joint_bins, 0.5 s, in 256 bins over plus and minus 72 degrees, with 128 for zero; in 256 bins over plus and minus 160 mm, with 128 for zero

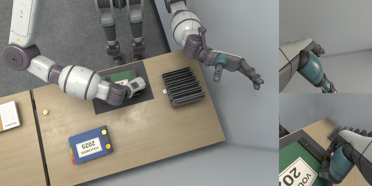R joints 53 34 -78 100 85 -58 -59, 455 40 52, -1 4 -100, -37 93 4, 8, tips 26 37 133, 26 76 136, 9 56 79. L joints 2 12 5 130 114 31 -3, 574 371 524, 81 -17 56, -22 -97 2, 119, tips 21 14 152, 30 -130 154, 6 -130 154. Torso joints 569. Base. Camera 703 12 1189, -19 3 -98, 13 99 1

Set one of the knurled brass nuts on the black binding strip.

128 128 128 127 128 128 127 0 128 128 128 128 127 128 128 128 128 128 128 128 128 128 128 128 255 128 128 128 128 128 128 128 128 128 128 128 128 128
